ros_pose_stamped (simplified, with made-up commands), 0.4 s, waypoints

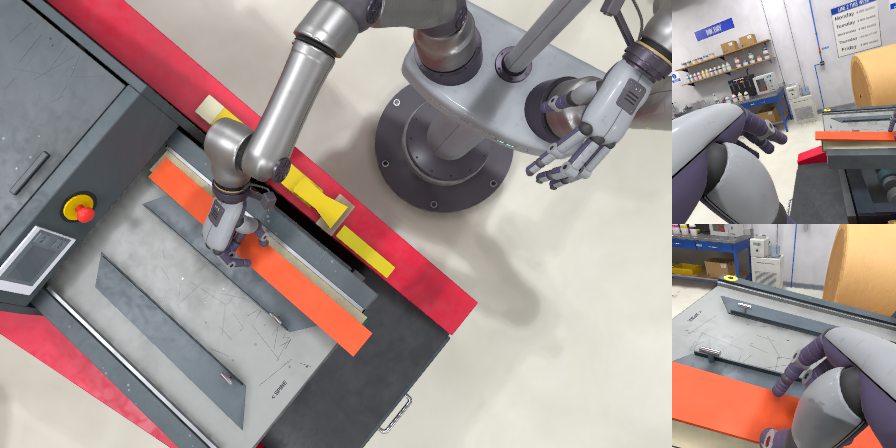R 656 -301 1057, 15 49 -86, 95 -32 -2, 13, tips 17 23 136, 24 73 138, 5 32 83, -11 28 74. L 271 42 1275, 41 -32 -86, -91 -20 -36, 106, tips 17 12 136, 28 -115 137, 6 -116 138, -18 -116 134. Camera 580 -147 2075, -5 -4 -100, -48 88 -1
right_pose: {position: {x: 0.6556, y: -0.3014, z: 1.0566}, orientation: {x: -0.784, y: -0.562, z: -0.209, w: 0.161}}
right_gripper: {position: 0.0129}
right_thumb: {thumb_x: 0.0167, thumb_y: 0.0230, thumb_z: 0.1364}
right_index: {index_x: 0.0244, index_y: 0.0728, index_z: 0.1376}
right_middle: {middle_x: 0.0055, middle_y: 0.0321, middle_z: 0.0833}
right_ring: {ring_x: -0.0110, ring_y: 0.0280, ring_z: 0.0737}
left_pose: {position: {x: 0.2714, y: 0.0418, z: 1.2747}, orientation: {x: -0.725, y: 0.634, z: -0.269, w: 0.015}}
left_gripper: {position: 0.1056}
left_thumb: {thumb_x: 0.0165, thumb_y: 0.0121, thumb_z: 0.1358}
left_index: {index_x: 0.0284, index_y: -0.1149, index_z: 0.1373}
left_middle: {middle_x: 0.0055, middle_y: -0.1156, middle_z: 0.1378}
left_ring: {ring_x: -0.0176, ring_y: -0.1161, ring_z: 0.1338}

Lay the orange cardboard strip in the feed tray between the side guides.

right_pose: {position: {x: 0.6558, y: -0.3024, z: 1.0580}, orientation: {x: -0.784, y: -0.562, z: -0.209, w: 0.161}}
right_gripper: {position: 0.0000}
right_thumb: {thumb_x: 0.0176, thumb_y: 0.0358, thumb_z: 0.1344}
right_index: {index_x: 0.0234, index_y: 0.0606, index_z: 0.1335}
right_middle: {middle_x: 0.0055, middle_y: 0.0319, middle_z: 0.0790}
right_ring: {ring_x: -0.0109, ring_y: 0.0282, ring_z: 0.0710}
